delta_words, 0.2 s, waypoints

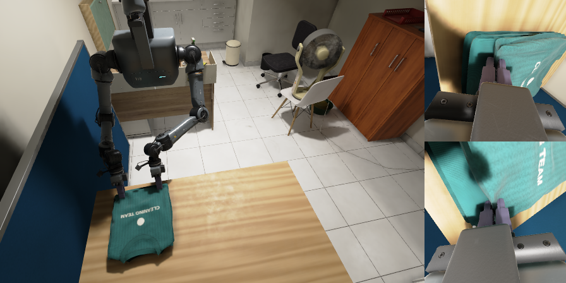R -467 996 508, 14 80 -58, 19 -60 -78, 9. L -279 997 561, 14 81 -57, 19 -58 -79, 7. Base. Camera 1838, 1 75 67, 100 -1 0

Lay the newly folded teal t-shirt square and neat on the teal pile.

R right 0 tipaway 0 close 2 L right 0 close 2 B500500500
